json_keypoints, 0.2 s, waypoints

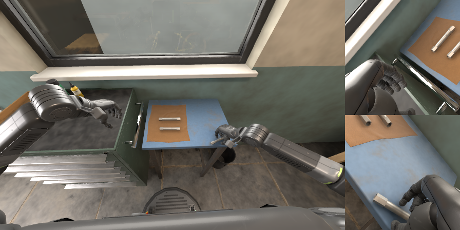R 379 -289 14, 0 0 -100, 93 36 0, 17, tips 15 25 124, 15 69 126, 6 43 75, -10 40 66, -21 39 60. L 390 230 207, 0 0 -100, -94 33 0, 40, tips 15 -19 124, 21 -74 125, 4 -74 125, -12 -75 122, -27 -77 109. Base. Head -3 49. Camera 71 -4 599, 65 -3 -76, -5 -100 0
{"right": {"points": [379.3, -288.6, 133.8, 362.1, -295.6, 13.9, 396.2, -282.5, 13.8], "thumb": [15.1, 24.6, 124.2], "index": [15.1, 69.0, 125.6], "middle": [6.3, 43.4, 74.7], "ring": [-9.6, 40.2, 66.1], "little": [-21.3, 39.3, 59.7]}, "left": {"points": [389.7, 230.2, 327.2, 362.1, 240.2, 207.1, 418.3, 220.3, 207.3], "thumb": [15.3, -19.5, 123.9], "index": [21.0, -73.9, 125.4], "middle": [4.0, -74.4, 125.3], "ring": [-12.4, -74.9, 121.7], "little": [-27.4, -77.2, 109.3]}, "base": [0.0, 0.0, 0.000], "head": [-0.052, 0.851]}

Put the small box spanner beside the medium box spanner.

{"right": {"points": [379.2, -288.8, 130.6, 361.9, -295.9, 10.6, 396.2, -282.7, 10.5], "thumb": [14.5, 24.3, 124.8], "index": [14.9, 69.3, 125.7], "middle": [6.6, 43.5, 74.0], "ring": [-9.6, 40.3, 66.1], "little": [-21.1, 39.3, 59.8]}, "left": {"points": [389.7, 230.1, 327.3, 362.0, 240.1, 207.2, 418.2, 220.2, 207.4], "thumb": [15.4, -19.2, 123.9], "index": [20.9, -74.8, 125.2], "middle": [4.1, -74.3, 124.9], "ring": [-12.5, -74.7, 121.7], "little": [-27.4, -77.0, 109.3]}, "base": [-0.1, 0.2, 0.000]}
